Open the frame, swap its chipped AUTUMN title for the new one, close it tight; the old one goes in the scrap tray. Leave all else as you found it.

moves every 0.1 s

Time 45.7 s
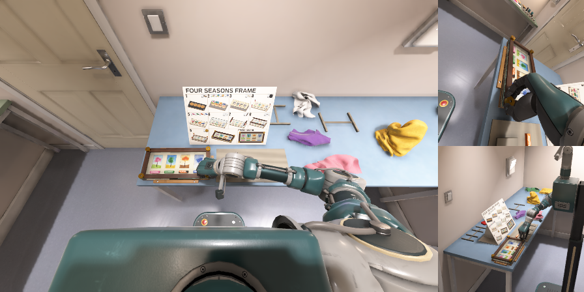C562 R485665301501600501402500521014t515533623i523561624m505565624r490541558l479540553e587606278 E500562

R499501500499451500500r500501498
R498501500499451500500e481476540
R498501500500449499500
R498501499500448499500t500521492m500489496r499501499l500501499
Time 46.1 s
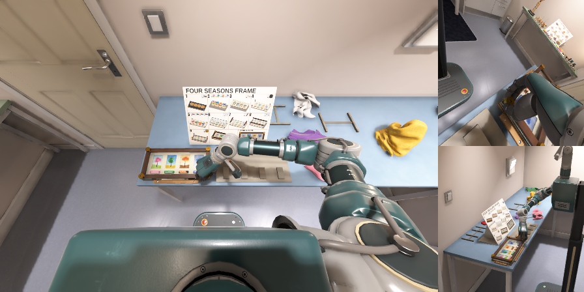C562 R486665302500600501414501450014t517533623i524560624m506564624r490542557l478541551e580595296 E500562

R497501499499447499500t499520493i499495499m500490497
R497501499499447499500
R497502499500447499500t498518494i499496499m500491497
R496502498500447499500t497515495i499497499m500492497
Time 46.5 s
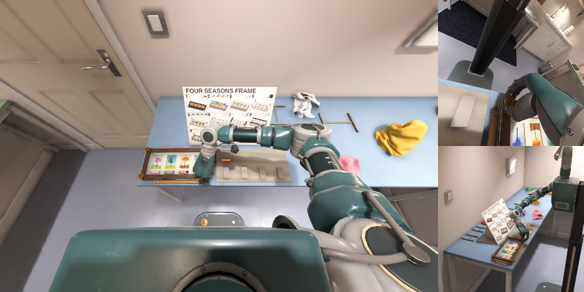C562 R486665302499600501474500403014t517533623i524560624m506564624r490543556l478542550e563593307 E500562

R496502498500447499500t497512496i499498499m500494498e451492518
R496502498500446499500t497511497i499500500m500495499e453489515
R496502497501446499500t496510497e455490510
R496502497501454499500t497515495i499497499m500493498
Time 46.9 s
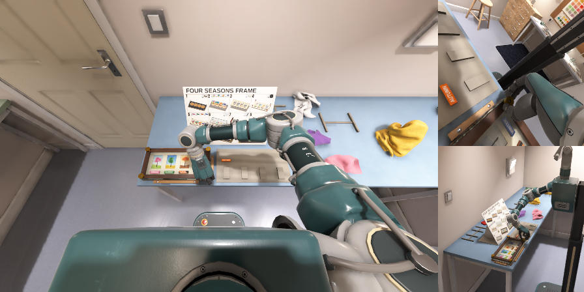C562 R485664302499600500551501414016t517532624i524562624m506564625r490543556l478542550e544588313 E500562

R497502496500467499500i499496499
R498502497500480499500
R498502497501491499500t496516495m500492497
hold
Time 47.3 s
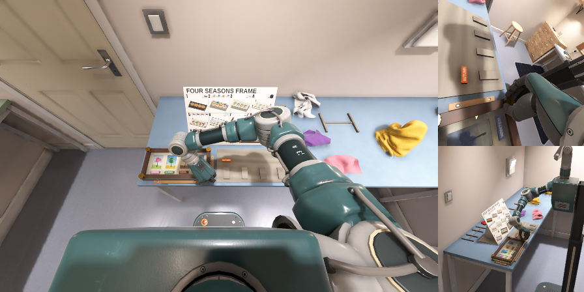C562 R485664302499600499576500435015t517533623i524561624m506564625r490543556l478542550e538586314 E500562

hold
R499502498500502500500t498508498i499498500m500496499
R499502499500506500500t501500500i500501500m500499500
R499502499500515499500t501499500m500501500
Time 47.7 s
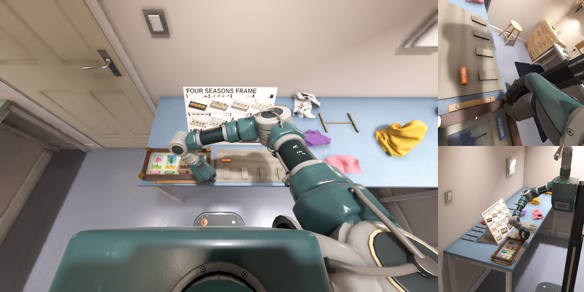C562 R485664302499600500574500433016t516532624i524561625m506565625r490543556l478542550e539587314 E500562

R499502499501525499500t501498500i500502500m500501500
R500502499501538500500t500498500i500502500m500502500e526508495
R501501499500548501500t500497500i500503500m500502500
R501500499500552501500m500502500
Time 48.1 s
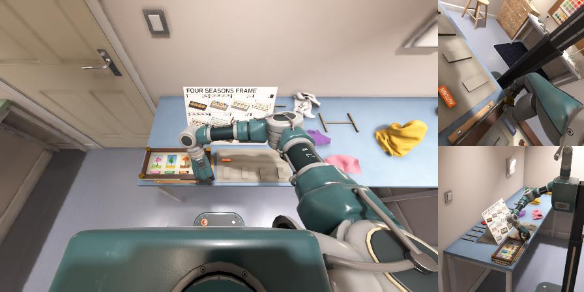C562 R486665302500600500529500404021t516530624i524565625m506568625r490543556l478542550e549590312 E500562

R502500498500553500500e546509485
R501500497500554500500
R500500498500554500500t500499500m500499500
R500500498500554501500t499498500i500501500m500499500r500498503l500499501
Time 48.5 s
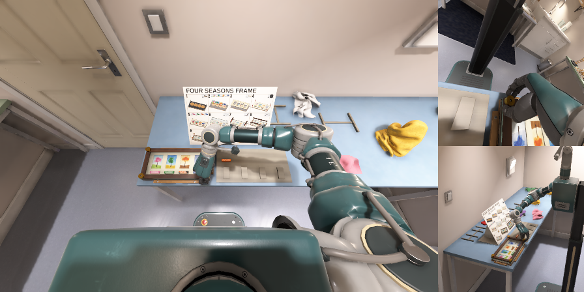C562 R486665302500600500461500408024t517528624i524566625m506569625r490543556l478542550e569594304 E500562

R500500498500553501500r501497503l501497503e544504473
R499499499501552501500
R497499499501551501500r500500502e531516462
R496498502501551501500m499495498l500500501e523532448
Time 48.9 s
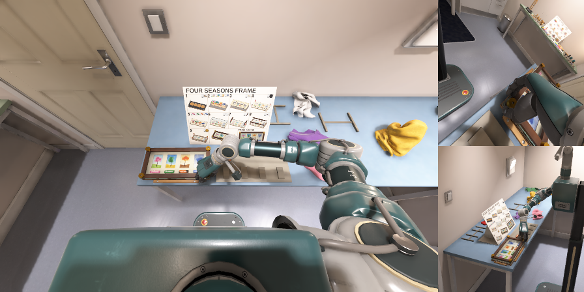C562 R486665300501600499404500471028t516526624i524567625m508572627r490540559l479539553e584598292 E500562

R497498505502551501500m498494497e514535445
R498498509503552501500m497494497r500500501l500500501e504535445
R498498512503554500500m496493497r500500501l500501501
R500499515503556499500m495494498r500500501
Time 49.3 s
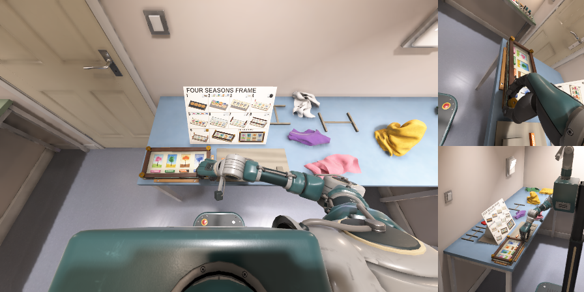C561 R485664301500600499410500544026t516526624i524567625m507568624r490540560l478539554e586614269 E500562

R499501504501556500500i500501500m497497499r500500501l500500501
R499500500501555500500m498498500r500500501
R499499498501554500500m500501501e447530452
R499499499501546499500m501502501
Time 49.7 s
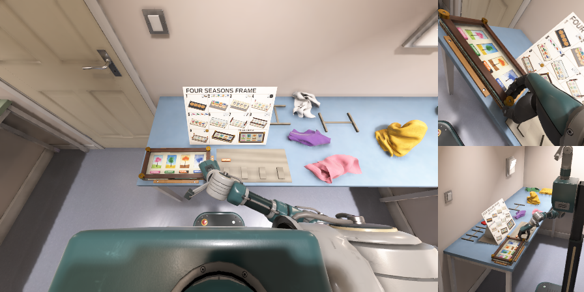C562 R485665301498600499469500595026t516526624i524568625m504567625r490540562l478539555e569629245 E500562

R499500500501532499500m501501500
R500501499500518499500m501501500
hold
Rr500500501l501500501
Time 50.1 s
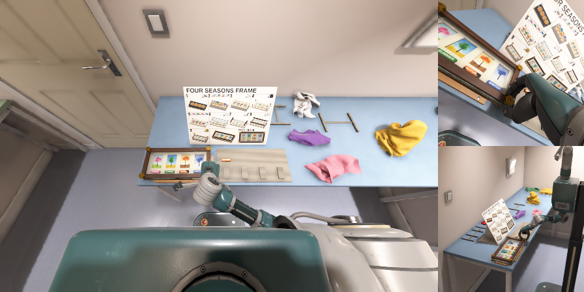C562 R485665301499600500500500600027t516526624i524568625m506568625r490540562l478539555e559632239 E500562

Rt499499500r500500502l501500502
Ri500501501r500500504l501500504
Rt499503501i500497501m500496501
R499499500500499499500l500500502
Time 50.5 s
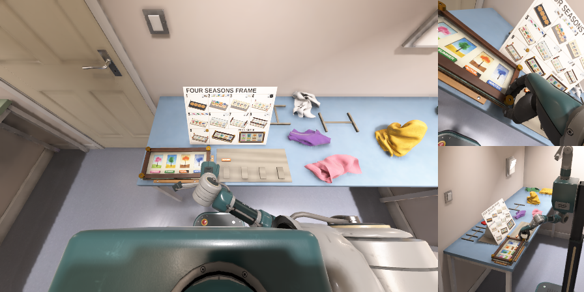C562 R485665301499600500500500600027t515526624i524568626m506568625r490540565l479539559e558632239 E500562

R499499500500497499500t500504500i500495500m500498500
R499500499500495500500t500503499i499498499m500499499
R499500498500486500500t500499500e520494511
R500500498500475500500t500500501i499498499m500496499
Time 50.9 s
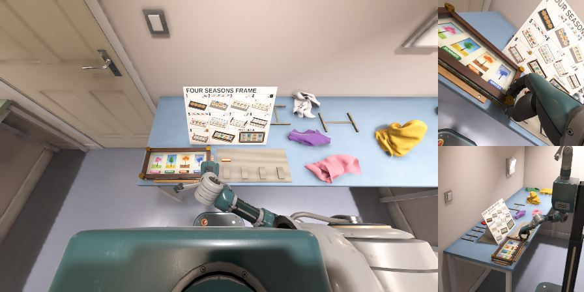C562 R485665301500600500489500599021t515530624i524566625m506567625r490540566l479539559e562631241 E500562

R500500499500463500500t500500501i500497500
R499500498500453500500t500501500i500496500m501495500
R500500498500448500500e547467549
R500500497500447500500
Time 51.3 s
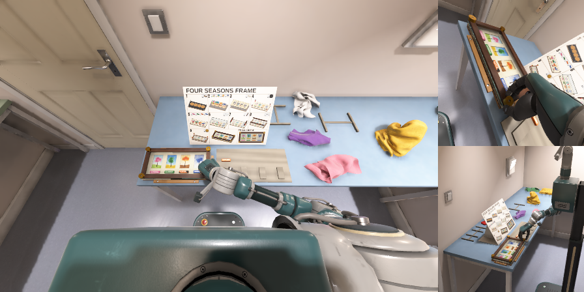C562 R485665301500600500431500572019t515530625i524564626m507564626r490540566l479539559e580621257 E500562

R501500497500448500500m500496499
R501501498499448500500
R501501499499448499500
R501501500499449499500
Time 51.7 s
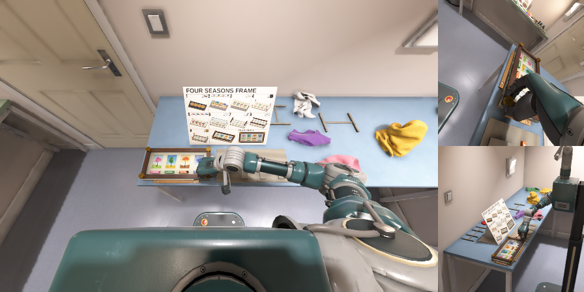C562 R486665301500600501401500512019t515529625i524563626m506564626r490540566l479539559e587604281 E500562

R501501500499449499500e482479540
R502501500499448499500
R501502500499447499500m500497498
R501502501500447499500
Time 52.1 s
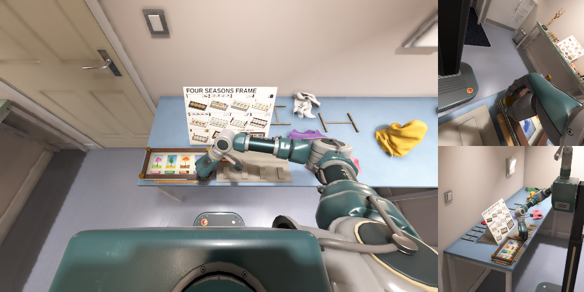C562 R486664302500600501426500432019t515530625i524564626m506564626r490540566l479539559e577598297 E500562

R501501501500447499500
R500501501500447499500i499498499
R500501501500447498500
R499501501501447498500e452488520
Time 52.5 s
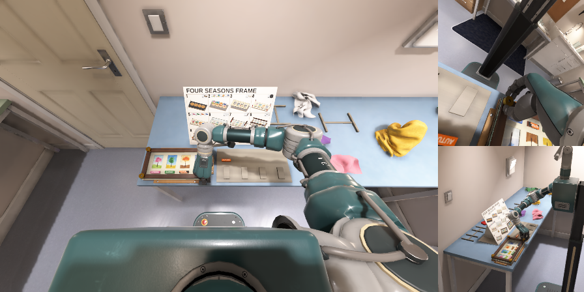C562 R486664302499600500496500400019t515529625i523563625m506563625r490540566l479539559e558595307 E500562

R498501501501447498500m500497500
R498500501501448498500
R498500501501456499500t500501499
R498501501501468499500t500502499
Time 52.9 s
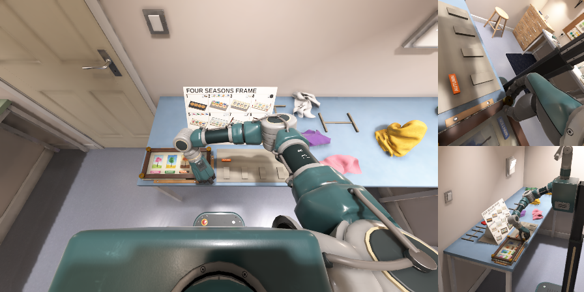C562 R486664302499600500565500424019t515529625i523564625m506563625r490540566l479539559e542590313 E500562

R499501501501482499500i500498500
R499500501501493499500m500498500
Rt499502500m500499500
Ri500498499
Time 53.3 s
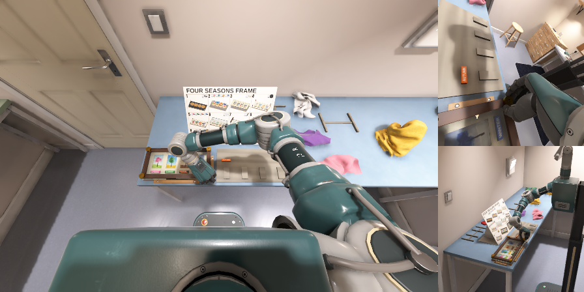C562 R486664302500600500577500436019t515529624i524564626m506563625r490540566l479539559e539589313 E500562

Rm501499500
R499501500501501500500t500496500i501504500m501505500
R499501499501503500500t500495500i500505500m501506500
R499500499500511500500i500505500
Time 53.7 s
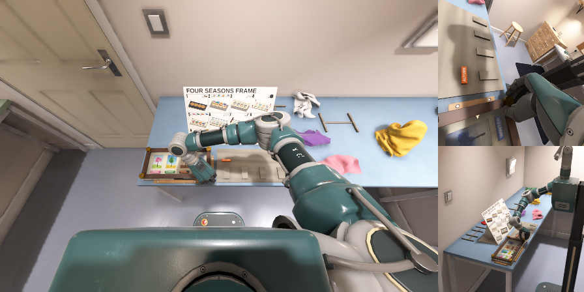C562 R486665302500600500575500434025t515527624i524567625m507567625r490540566l479539559e539590313 E500562

R499499499500521500500m500502500e511502499
R500500499500533500500i500501500
R500500498500544501500m499500500
R501500498500551501500
